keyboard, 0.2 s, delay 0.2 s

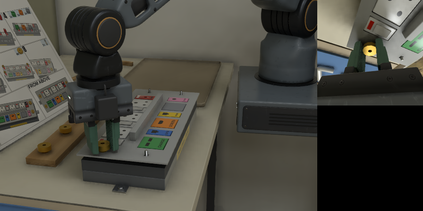R -98 309 656, 0 100 -1, 92 0 39, 23. Base. Camera 381, 0 35 94, 100 1 0

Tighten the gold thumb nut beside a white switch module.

> z13
